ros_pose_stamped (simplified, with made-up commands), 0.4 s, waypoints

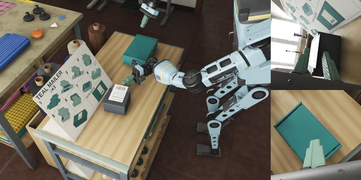R 620 -117 1018, 33 37 -87, 74 -67 0, 0. L 652 292 908, 64 76 -10, -7 -8 -99, 29. Base. Camera 431 1181 1895, 12 -65 -75, -98 -18 0
right_pose: {position: {x: 0.6197, y: -0.1174, z: 1.0181}, orientation: {x: -0.882, y: -0.392, z: -0.237, w: 0.106}}
right_gripper: {position: 0.0000}
left_pose: {position: {x: 0.6516, y: 0.2922, z: 0.9083}, orientation: {x: -0.696, y: 0.256, z: -0.230, w: 0.630}}
left_gripper: {position: 0.0289}
base: {forward: 0.0000, left: 0.0000, turn_left: 0.000}

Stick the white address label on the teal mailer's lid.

right_pose: {position: {x: 0.6196, y: -0.1175, z: 1.0179}, orientation: {x: -0.882, y: -0.392, z: -0.237, w: 0.107}}
left_pose: {position: {x: 0.6601, y: 0.3023, z: 0.9071}, orientation: {x: -0.696, y: 0.257, z: -0.231, w: 0.629}}
base: {forward: 0.0002, left: 0.0001, turn_left: 0.000}
